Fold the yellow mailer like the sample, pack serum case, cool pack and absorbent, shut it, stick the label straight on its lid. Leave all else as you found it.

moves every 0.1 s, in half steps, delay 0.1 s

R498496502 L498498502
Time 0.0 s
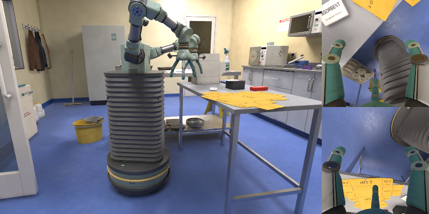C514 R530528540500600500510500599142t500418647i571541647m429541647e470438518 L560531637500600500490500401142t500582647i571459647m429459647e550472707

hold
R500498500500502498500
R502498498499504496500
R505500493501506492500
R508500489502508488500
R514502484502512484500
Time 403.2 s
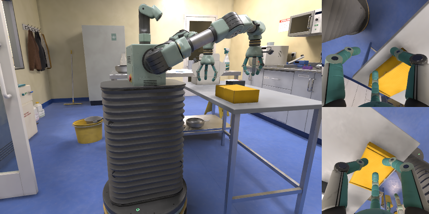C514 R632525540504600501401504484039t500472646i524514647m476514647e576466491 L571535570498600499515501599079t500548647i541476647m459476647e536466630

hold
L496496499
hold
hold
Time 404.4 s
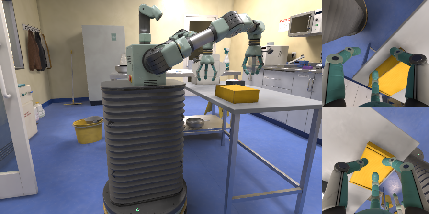C514 R631524539504600501401504484039t500472646i524514647m476514647e576465490 L572535573501600502520498598075t500545647i539477647m460477647e535465630

L554510605526538474500t500488500i489506500m511507500
L554510607526540474500t500489500i490506500m511507500
L554510605526540474500t500493498i491505497m509505497
L554510607526540474500t500497500i497501500m503502500
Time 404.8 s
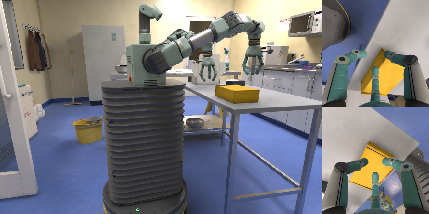C514 R631523539504600501401504484039t500472646i524514647m476514647e576465490 L581537589515598513537482591043t500529647i526485647m474485647e531464636

L554510607526538474500t500494498i493504497m507504497
L552512608526538474500t500487495i485509493m516509493
L552512608526538474500t500498499i498502499m503502499
L552512608526538474500t500504502i505497503m495497503
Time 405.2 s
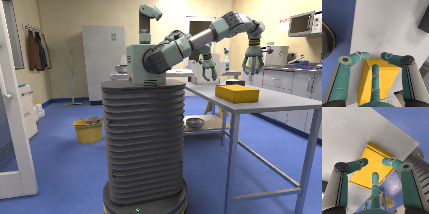C514 R631523539504600501401504484039t500472646i524514647m476514647e576465490 L590539605532592521551464578024t500521644i517490644m483490644e525465643

L554512605526538472500
L554512607526538472500t500504502i505497503e465534550
L554512607526538472500
L554512607526538474500
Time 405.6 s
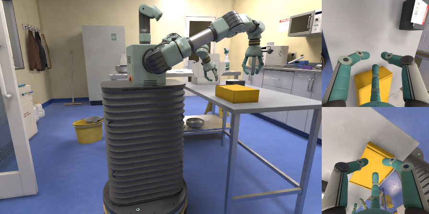C514 R631523539504600501401504484039t500472646i524514647m476514647e576465490 L599541622549583525559447561032t500524646i521488646m479488647e520469651

L554512607526538474500
L554514607526538474500
L554514607526538474500
L554514607526538474500e466578545
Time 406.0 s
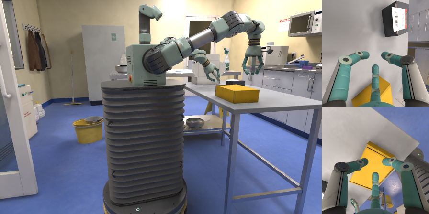C514 R631523540504600501401504484039t500472646i524514647m476514647e576465490 L609543639565572524561432541034t500525646i522487647m478488647e514476659

L556514607526538474500
L557518601525536474500
L560526580519526481500
L558532554512516486500
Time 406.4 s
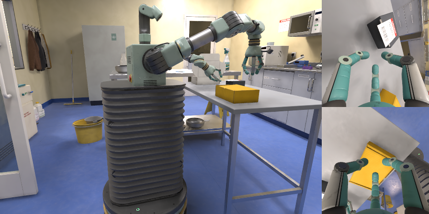C514 R631523540504600501401504484039t500472646i524514647m476514647e576465490 L618545655578560518557420519034t500525646i522487647m478488647e509487665

L544526526
hold
hold
L502498498
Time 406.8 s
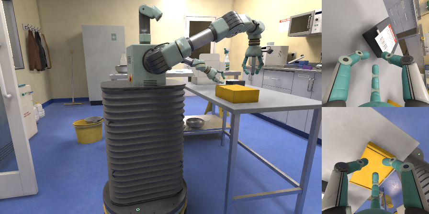C514 R631524540504600501401504484039t500472646i524514647m476514647e576465490 L626550662582555516554416510034t500525646i522487647m478488647e512494665

L498498498500500500500
hold
hold
hold
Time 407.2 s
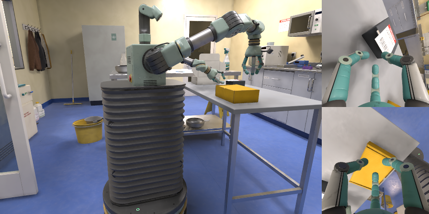C514 R631523540504600501401504484039t500472646i524514647m476514647e576465490 L626550662582554516553416510034t500525646i522487647m478488647e512494665

hold
hold
L499494496
L499494494
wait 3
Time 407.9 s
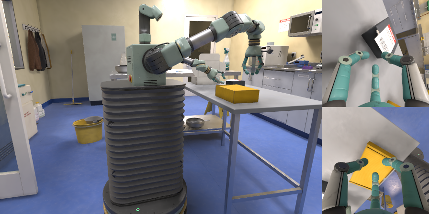C514 R631523540504600501401504484039t500472646i524514647m476514647e576465490 L627550662582554516553416510034t500525646i522487647m478488647e512494664

hold
L512496502
L527498506
L538498509
L539498506e546498469
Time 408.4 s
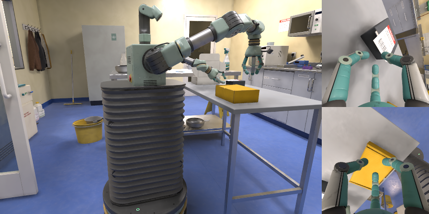C514 R631523540504600501401504484039t500472646i524514647m476514647e576465490 L629550662582555516553416511034t500525646i522487647m478488647e513494664

L537496507e542498470
L533494505e540502472
L525494502
hold
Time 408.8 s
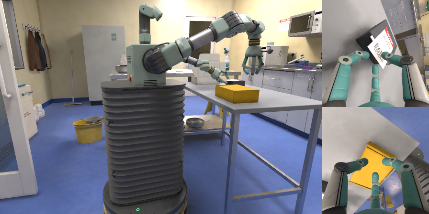C514 R631523540504600501401504484039t500472646i524514647m476514647e576465490 L635550664582555516554416511034t500525646i522487647m478488647e519494660

hold
hold
hold
Lt500496500i496502500m504502500
Lt500495500i495503500m505503500
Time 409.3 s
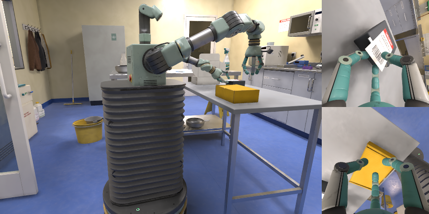C514 R631523540504600501401504484039t500472646i524514647m476514647e576465490 L636550664582554516553416510034t500525646i522487647m478488647e521494659

Lt500495500
Lt500495500i495503500m505503500
Lt500495500i495503500m505503500
Lt500495500i495503500m505503500
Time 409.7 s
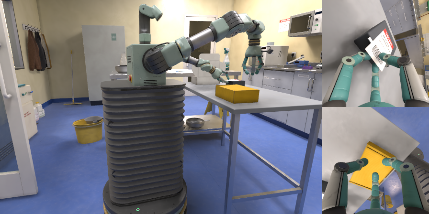C514 R631523540504600501401504484039t500472646i524514647m476514647e576465490 L636550664582554516553416510021t500518647i516491647m484491647e521494659

Lt500495500i495503500m505503500
Lt500495500i495503499m505503499
Lt500495500i495503499m505503499
Lt500501500i495503500m505503500
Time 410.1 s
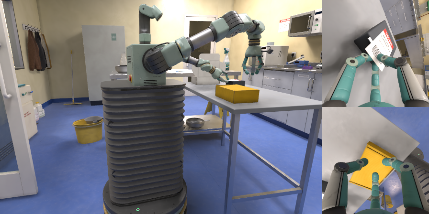C514 R631523540504600501401504484039t500472646i524514647m476514647e576465490 L636550664582554516553416510008t500513647i510494647m490494647e521494659

Lt500501500
Li495503500m500500499
Lt500496499i497502498m503502498
Lt500492497i493504495m507504495
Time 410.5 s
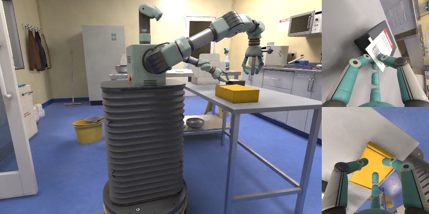C514 R631523540504600501401504484039t500472646i524514647m476514647e576465490 L636550664582554516553416510004t500514647i507496648m492495647e521494659

hold
Lm507504496
L495496497
hold
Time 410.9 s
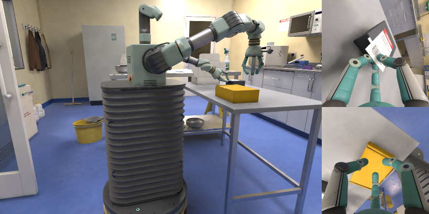C514 R631523540504600501401504484039t500472646i524514647m476514647e576465490 L636550664583554516553416510001t500512647i506497646m493496646e521494659

L495494497
hold
L495494497
hold
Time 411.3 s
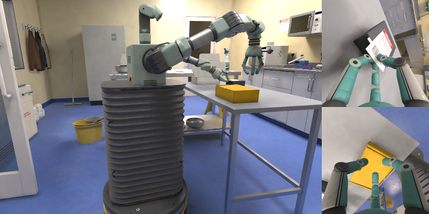C514 R631524540504600501401504484039t500472646i524514647m476514647e576465490 L636549664582554516553416510001t500512647i506497646m493497646e520494659

hold
hold
hold
hold
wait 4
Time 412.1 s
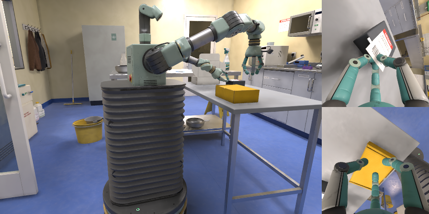C514 R631523540504600501401504484039t500472646i524514647m476514647e576465490 L636549664582554516553416510001t500512647i506497646m494497646e520494659

R493516493 L491482495
R490532487 L483466494
R490532487 L469444492
R492520489 L454428489m507503497
L443414486t500494497i492503496m508504496
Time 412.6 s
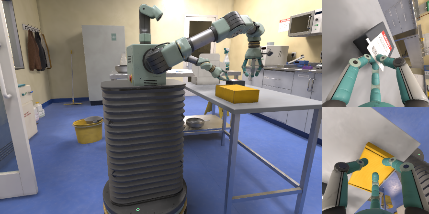C514 R630527539504600501401504484039t500472646i524514647m476514647e577466488 L635546664582555516554416510000t500510646i506498646m494497646e519491660

L437410481t500493496i491504495m509505495
L436414463t500492496i490505494m510505494e447460522
L440422438t500492496i489505494m511506494
L452444404t500491496i488506493m512506493
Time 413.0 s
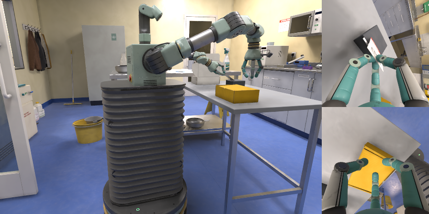C514 R630528538504600501401504484039t500472646i524514647m476514647e577467487 L626534662582554516553416510000t500510646i506497646m494497646e510484664

L466466376t500490495i487507492m513507492
L477486356e534478473
L482494347500502500500e549476462
L484496347e558474455
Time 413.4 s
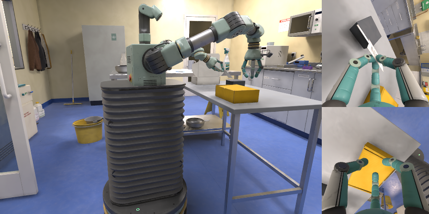C514 R630528538504600501401504484039t500472646i524514647m476514647e577467487 L620527646582554516553416510000t500510646i506498646m495497646e508480664

L483498345e565476448
L483498345e572474439
L483498345500502500500e575474430
L483500345e577468418
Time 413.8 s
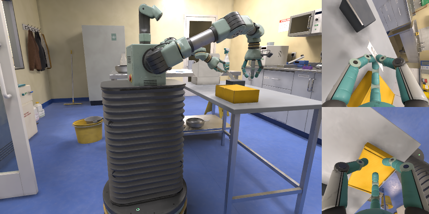C514 R630528538504600501401504484039t500472646i524514647m476514647e577467487 L618527623583554515553416510000t500510646i506498646m495497646e516476657

L484498347e577464406
L484498347e576464398
L482498347500502500500e573468392
L482500347e572476386
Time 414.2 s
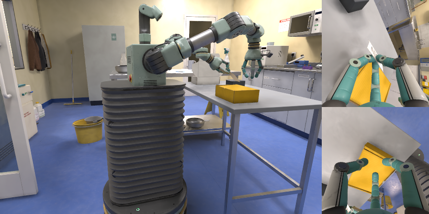C514 R630528538504600501401504484039t500472646i524514647m476514647e577467487 L616527599583555515554416510000t500510646i506498646m495497646e528470643

L482500347e567480381
L484500347e563484376
L485498355
L486498393
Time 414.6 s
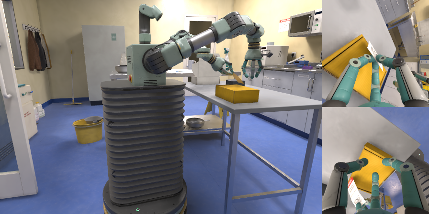C514 R630528538504600501401504484039t500472646i524514647m476514647e577467487 L613528576583555514554416509000t500510646i506498646m495497646e538465626

L491498437
hold
L497498494500502500500
hold
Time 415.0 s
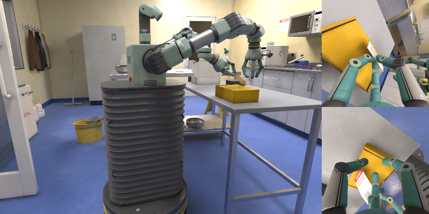C514 R630528538504600501401504484039t500472646i524514647m476514647e577467487 L612528562583554514554416509000t500510646i506498646m495497646e542464614

hold
R492504527 L498510502500496500500
R486510555 L497524505500494500500
R481516580 L495536505500492500500
